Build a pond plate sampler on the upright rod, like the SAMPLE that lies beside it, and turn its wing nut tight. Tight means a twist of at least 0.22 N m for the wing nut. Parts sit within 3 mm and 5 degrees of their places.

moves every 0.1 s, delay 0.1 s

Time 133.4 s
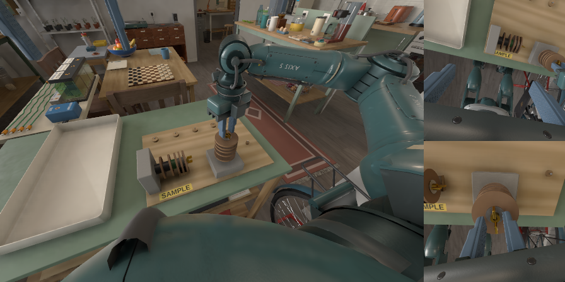C547 R509579335500600500574500567030e583533328 L448518315501600500592499538110e411478252 E478546

R500500500500442500500e499500500
R500500500500442500500
R500500500500442500500
R500500500500442499500
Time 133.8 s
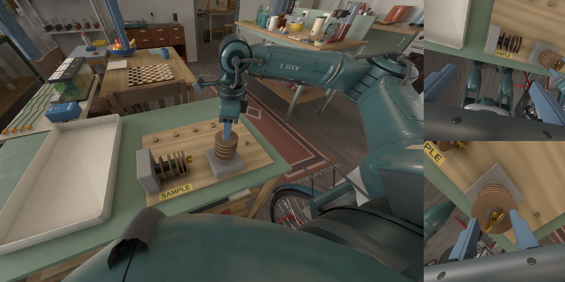C547 R510579335500600500490500599046e584534328 L448517315501600500592499538110e411478252 E478546

R500500500500441499500
R500500501500441500500e499500500
R500500500500442500500
R500500500500442500460
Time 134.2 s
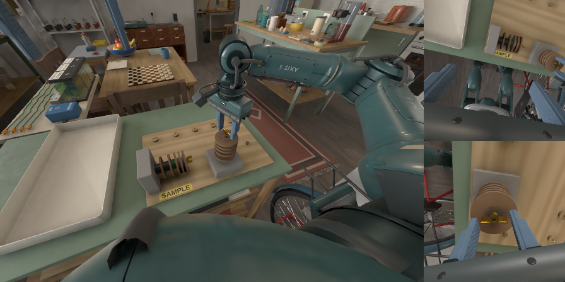C547 R509579335500600500425500567046e583535328 L448517315501600500592499538110e411478252 E478546

R500500500500442499460
R500500500500445499460
R500500500500465500465
R500500500499486500500
